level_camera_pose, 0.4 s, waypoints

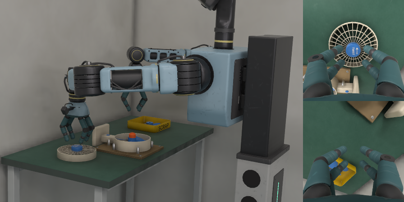R -58 405 2074, 0 100 0, -99 0 -12, 26, tips 19 -21 131, 19 21 131, -19 21 131, -19 -21 131. L -249 463 1757, 0 100 0, -91 0 41, 41, tips 18 28 131, 19 -29 131, -19 -28 131, -19 28 131. Base. Camera 532, 1 18 98, 100 -4 0
R486601769500600500401500488026t500500500i500500500m500500500r500500500 L438616689500600500409500541041t500500500i500500500m500500500r500500500 B500500500

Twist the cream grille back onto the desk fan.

R485601769500600500401500488026i500501500 L438623689500600500409500541041t501500500r500499500
